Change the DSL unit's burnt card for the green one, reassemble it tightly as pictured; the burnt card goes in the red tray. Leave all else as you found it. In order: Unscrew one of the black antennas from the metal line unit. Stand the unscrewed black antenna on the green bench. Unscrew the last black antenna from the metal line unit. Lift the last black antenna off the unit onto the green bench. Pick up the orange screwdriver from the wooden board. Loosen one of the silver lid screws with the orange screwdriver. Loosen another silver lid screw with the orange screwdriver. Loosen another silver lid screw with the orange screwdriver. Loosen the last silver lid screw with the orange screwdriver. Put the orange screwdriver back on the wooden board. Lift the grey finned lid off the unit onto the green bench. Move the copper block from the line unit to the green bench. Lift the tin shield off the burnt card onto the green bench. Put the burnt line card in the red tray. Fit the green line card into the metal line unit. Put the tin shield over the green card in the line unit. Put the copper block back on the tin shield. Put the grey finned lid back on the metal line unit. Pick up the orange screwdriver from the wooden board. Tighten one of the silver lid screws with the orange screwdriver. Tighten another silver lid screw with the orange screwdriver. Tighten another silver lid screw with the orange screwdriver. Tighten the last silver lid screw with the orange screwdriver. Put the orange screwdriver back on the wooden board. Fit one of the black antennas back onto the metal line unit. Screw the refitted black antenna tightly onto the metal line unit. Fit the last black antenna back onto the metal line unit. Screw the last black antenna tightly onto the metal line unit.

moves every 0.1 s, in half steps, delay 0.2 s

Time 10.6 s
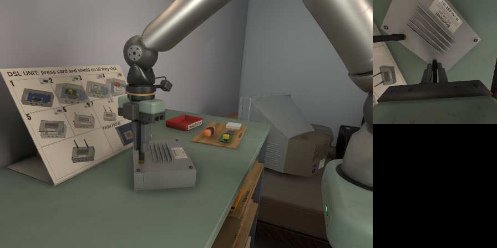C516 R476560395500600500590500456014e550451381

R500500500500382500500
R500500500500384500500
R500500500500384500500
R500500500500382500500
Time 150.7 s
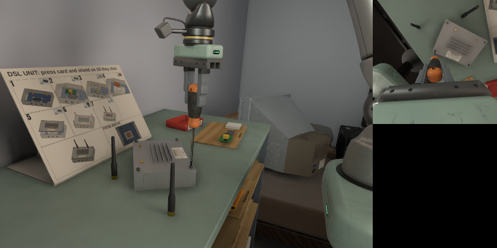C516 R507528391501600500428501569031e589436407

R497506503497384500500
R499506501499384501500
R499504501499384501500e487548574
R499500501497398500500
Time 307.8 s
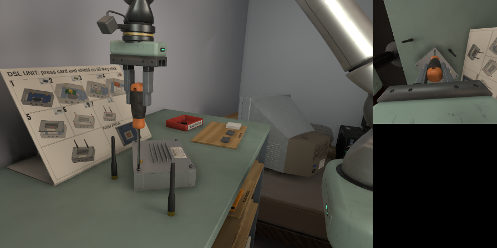C516 R476528384500600500412500547031e561449408

R499506499500616500500
R499506499499616501500
R499506499499616501500
R499506499500616500500e499494479
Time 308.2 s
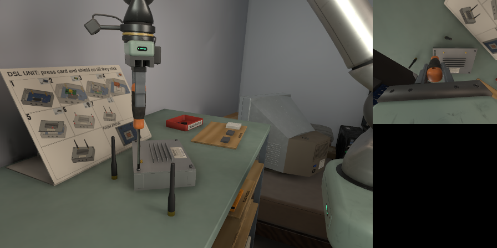C516 R476528384500600500469500595031e562446400

R496506498500616500500
R497506500500616500500
R497506500500616500500
R497506500500616500500
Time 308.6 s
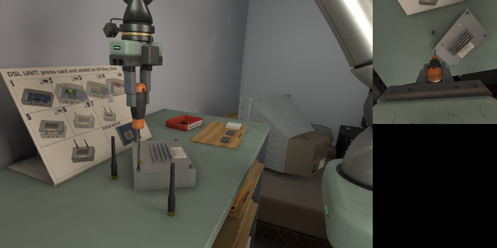C516 R476528383500600500562500578031e562444394

R499506501500616500500
R499506501501616501500
R499504501501616501500
R499504501500616500500e499500484
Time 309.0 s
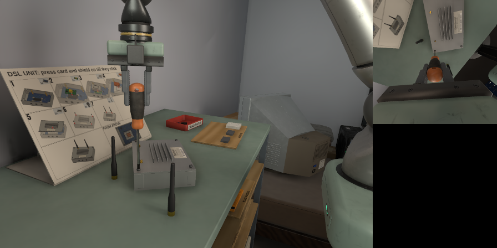C516 R476528384500600500600500503031e562443389

R500500503500602500500
R500492500500532500500
R500484500500458500500
R500486500500412500500
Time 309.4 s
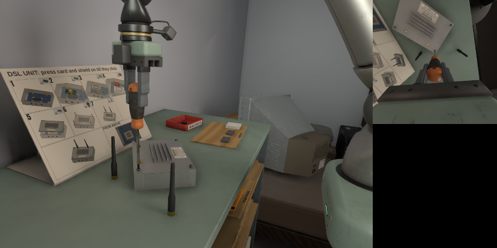C516 R475528384500600500569500428031e562443384

R501494499500390500500
R501500499500384500500
R501500499500384500500
R501500499500384500500e502504528
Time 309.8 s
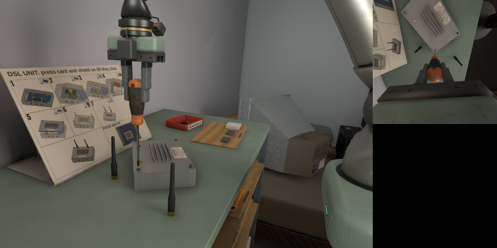C516 R475526384500600500597500475031e563442387

R503500500500382500500
R503502503500382500500
R503502500500382500500
R503500500500384500500
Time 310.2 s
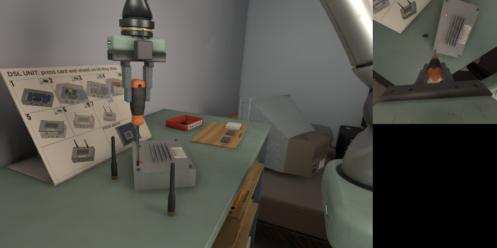C516 R476526383499600500586500551031e563443392

R501500501500384500500
R500500503500382500500e496512534
R499500501500382500500
R500500503500382500500
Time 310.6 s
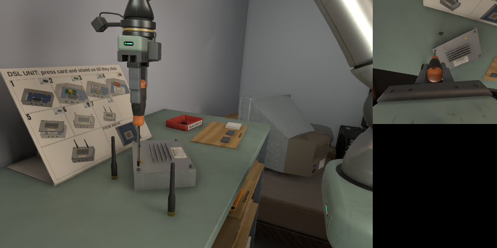C516 R476526384500600500514500599031e563444398

R500500500500382500500
R499500501500384500500e493518537
R500500503500384500500
R500500503500382500500
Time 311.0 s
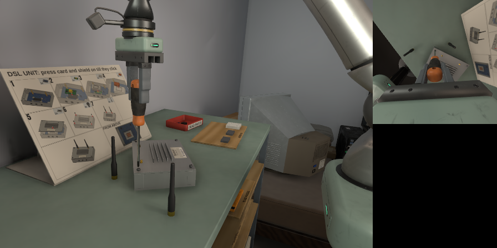C516 R476526384500600499423500564031e562447405

R500500500500382500500
R497502500500382500500e490526536
R497502500500390500500
R497500500500432500500
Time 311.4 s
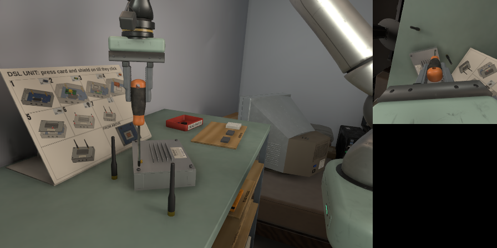C516 R476526384501600500402501480031e560452413

hold
hold
R500500500499500501500
hold
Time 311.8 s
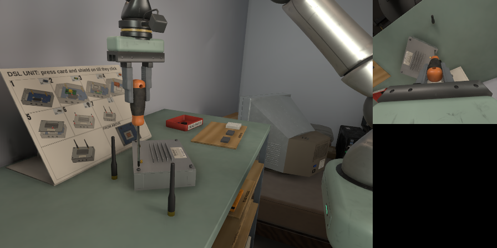C516 R476526384501600500425501433031e559455417

R501500501500500500500
R500502500
R500510500
R501516499500508500500
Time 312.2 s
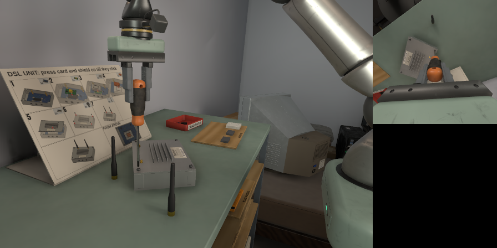C516 R476527385500600500425500433031e559455417

R501512499500548500500
R501506499500592500500
R501506499500610500500e505482470
R501506499500614500500
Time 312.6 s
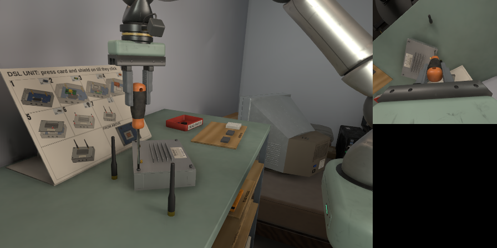C516 R476528385500600500416500446031e559454416

R501506499499616499500
R501506499499616499500
R500506497500616500500
R500506497500616500500
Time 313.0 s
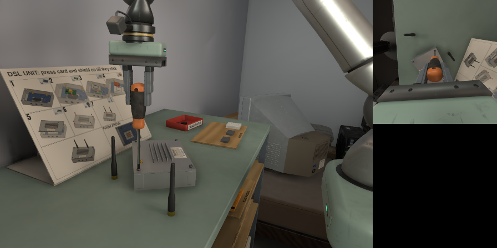C516 R476528384500600500404500527031e561450409

R500506497500614500500e501488475
R499506499500614500500
R499506499499616501500
R499506499500616500500
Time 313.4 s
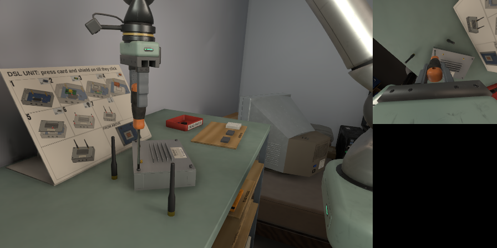C516 R476528384500600500459500591031e562446401

R497506497500616500500
R497506500500616500500
R497506500500616500500
R497506500500616500500
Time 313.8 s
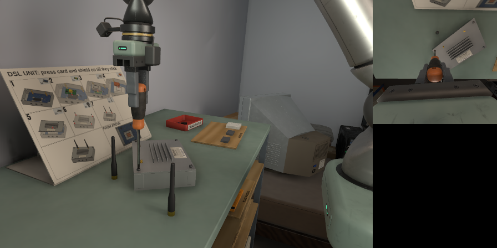C516 R476528384500600500544500590031e562444395

R497506500500616500500e499498482
R497506500500614500500
R499506501500614500500
R499506501501616501500
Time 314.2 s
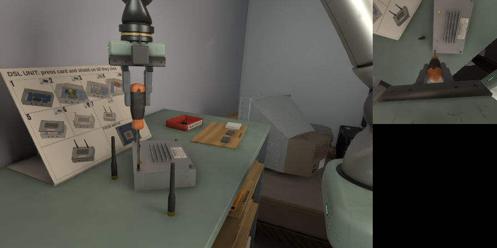C516 R476528383500600500597500524031e562443390

R499504501500616500500
R499500501500602500500
R500492500500534500500
R501484499501456501500
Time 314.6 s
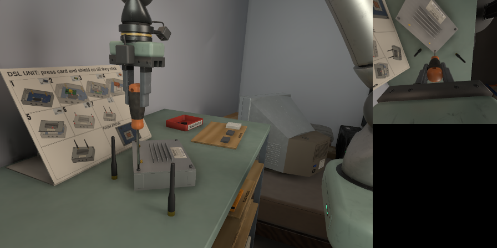C516 R475528384500600500581500441031e562443384

R500486500500410500500
R501494499500392500500e500502527
R501500499500384500500
R503500500500382500500
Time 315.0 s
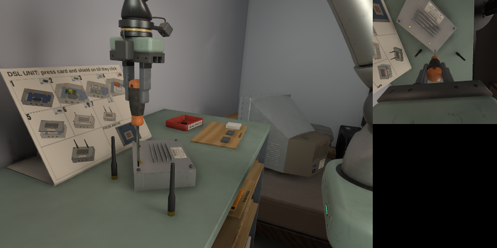C516 R475526384500600500589500455031e562442385

R501500499499384499500
R500502500499384499500
R501500501500382500500
R503500500500382500500
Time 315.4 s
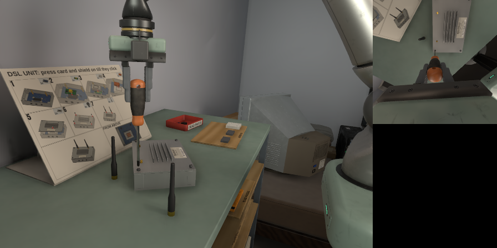C516 R476526383500600500591500541031e563443390

R503500500500382500500e500508533
R501502501500384500500
R501500504500384500500
R501500501500382500500
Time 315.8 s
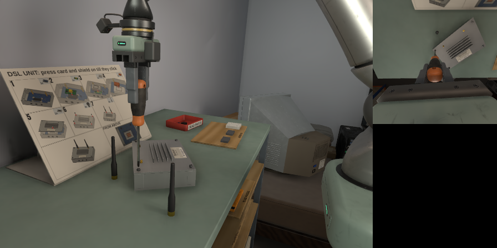C516 R476526383500600500524500597031e563444396

R499500501500382500500
R499500501500382500500e494516535
R499500501500382500500
R500500503500384500500
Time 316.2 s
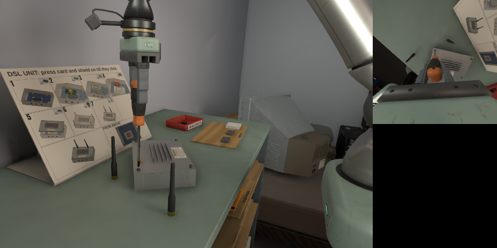C516 R476526384500600500440500580031e562446402

R499500501500384500500
R499502501500382500500e491524538
R500502500500382500500
R499500501500392500500
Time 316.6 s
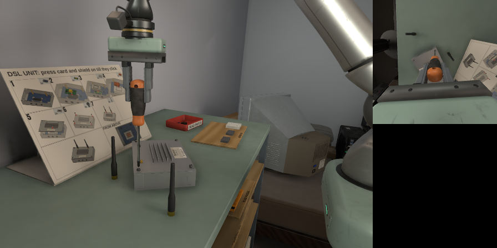C516 R476527384500600500401500514031e561450410

R499500499500434500500
R499500499500476500500
hold
hold
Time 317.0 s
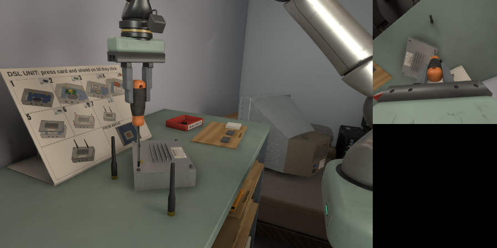C516 R476527385500600500424500435031e559455416

R500510500
R500518500500508500500
R501512501500548500500
R503506500500592500500
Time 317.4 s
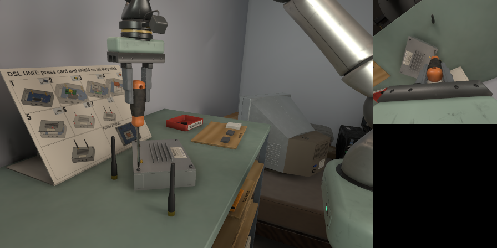C516 R476528384500600500426501433031e559455416

R501506499500612500500e507480472
R501506499500614500500
R501506499500616500500
R500506497500616500500
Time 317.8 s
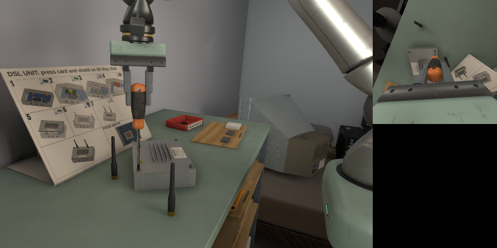C516 R476528384500600500404500474031e560452412

R500506497500616500500
R500506497500616500500
R500506497500616500500e502490473
R499506499500616500500
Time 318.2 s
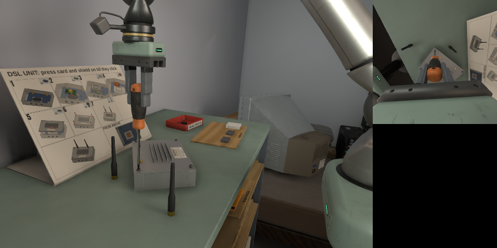C516 R476529384500600500418500557031e562447404

R499506499499616501500
R499506499500616500500
R497506497500616500500
R496506498500614500500
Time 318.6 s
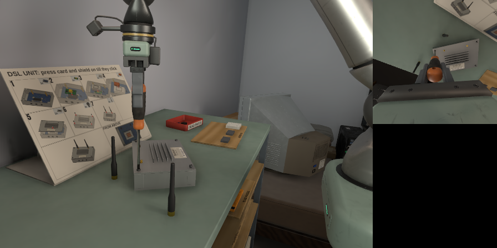C516 R476529384500600500502500600031e562445398

R497506500500614500500
R497506500500616500500
R497506500500616500500e499498482
R497506500500616500500
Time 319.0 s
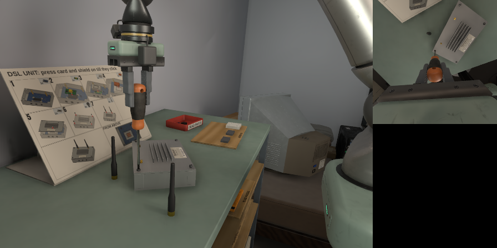C516 R476529383500600500570500571031e562444391

R499506501500616500500
R499506501501616501500
R499504501501616501500
R499500501500602500500
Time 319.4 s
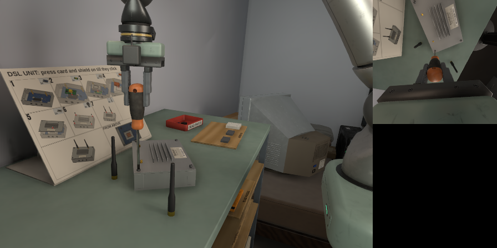C516 R476529384500600500600500492031e562443387

R499492501500534500500
R500484500500458500500
R501486499500410500500
R500496497500390500500e502500526
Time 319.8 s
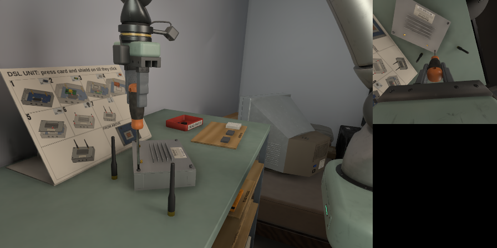C516 R475528384500600500570500428031e562443383

R501500499500384500500
R503500500500384500500
R503500497500384500500
R501500499500382500500
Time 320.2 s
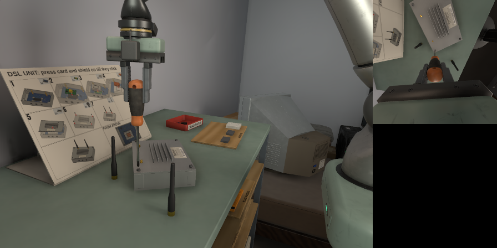C516 R475527384500600500600500497031e562442387

R501500501500382500500
R501500501500382500500e499508531
R503500500499382499500
R501500501500384500500
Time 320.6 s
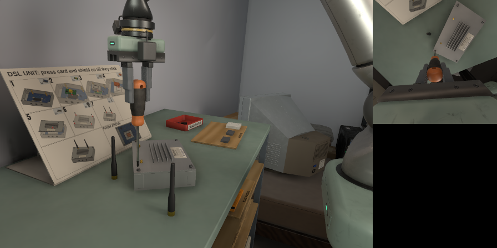C516 R476526383499600500572500569031e563443392

R501500501500384500500
R501502501500382500500
R500502503500382500500
R500500503500382500500e496516537
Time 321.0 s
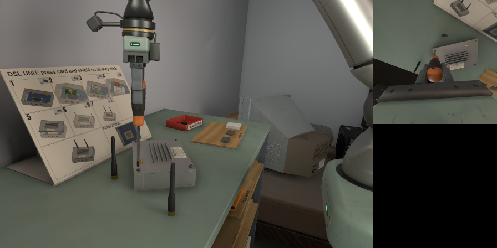C516 R476527384500600500480500598031e563445398

R499500501500382500500
R497500503500384500500
R499500501500384500500
R499500501500382500500e494522538
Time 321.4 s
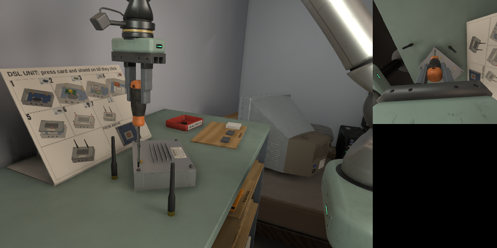C516 R476527384500600500411501545031e562448406

R499500501500382500500
R497500500500392500500
R500500500500432500500
R500500500
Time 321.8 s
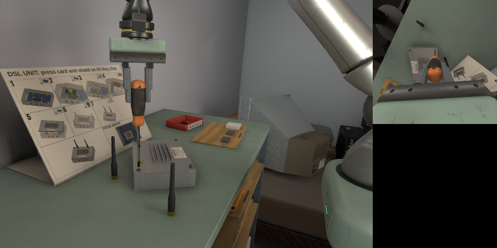C516 R476527385501600500409501459031e560453413

hold
R500500500500500500500
hold
R500502500
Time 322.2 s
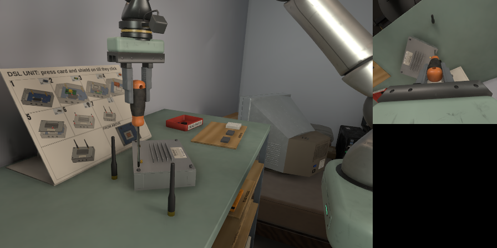C516 R476527385500600500425501433031e559454416

R500510500
R500516500500508500500
R501512499500548500500
R503506500500590500500
R501506499500610500500e505480470
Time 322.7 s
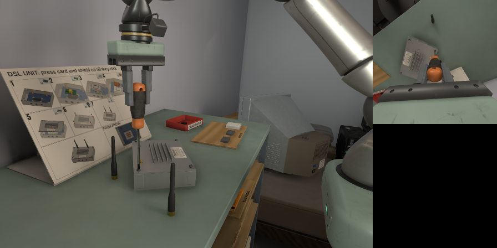C516 R476529385500600500424500435031e559455416

R501506499500616500500
R501506499500616500500
R500506497500616500500
R500506497500616500500
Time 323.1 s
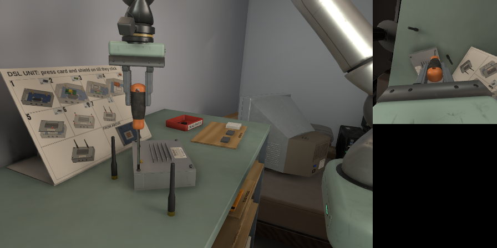C516 R476529385500600500400500495031e561450409

R500506497500614500500e502490473
R500506497500614500500
R499506499500616500500
R497506497500616500500
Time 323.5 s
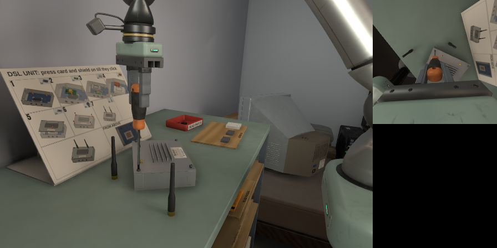C516 R476529384500600500440500580031e562446402

R499506499500616500500
R499506499500616500500
R499506499500616500500
R497506500500614500500
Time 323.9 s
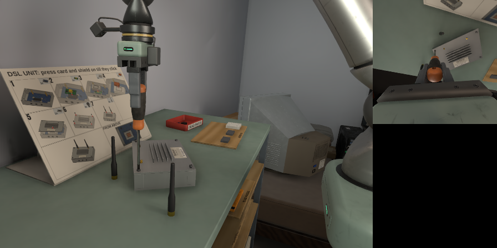C516 R476529384500600500523500597031e562444395

R497506500500614500500e497498481
R497506500500616500500
R497506500500616500500
R497506500500616500500
